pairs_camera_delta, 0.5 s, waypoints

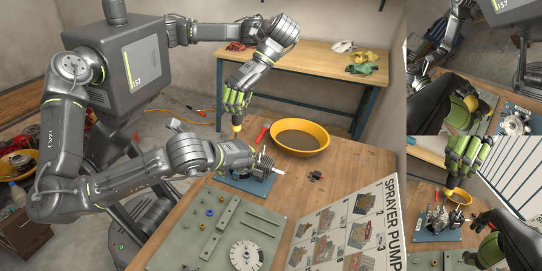R 78 81 663, 15 58 80, 82 -52 22, 46, tips 15 16 124, 23 77 125, 6 77 125, -10 40 66, -21 39 59. L 96 -80 727, 2 80 60, 91 -26 32, 24, tips 15 -27 124, 20 -66 125, 4 -66 125, -13 -60 121, -27 -62 109. Base. Camera 1476, -2 -80 -60

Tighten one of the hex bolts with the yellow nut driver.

R: position x=+0 y=+0 z=+0 rotation rx=+0.1 ry=+0.1 rz=+0.1 thumb thumb_x=+0 thumb_y=-1 thumb_z=+0 index index_x=-1 index_y=+0 index_z=+0 middle middle_x=+0 middle_y=+0 middle_z=+0 ring ring_x=+0 ring_y=+1 ring_z=-1 little little_x=+0 little_y=+0 little_z=+0 | L: position x=+1 y=+0 z=-1 rotation rx=+0.1 ry=+0.0 rz=-0.2 grip=+22 thumb thumb_x=+0 thumb_y=+13 thumb_z=+0 index index_x=+0 index_y=-13 index_z=+0 middle middle_x=+0 middle_y=-12 middle_z=+0 ring ring_x=+0 ring_y=-14 ring_z=+0 little little_x=-1 little_y=-16 little_z=+0 | base forward=+0 left=+0 turn_left=+0.0
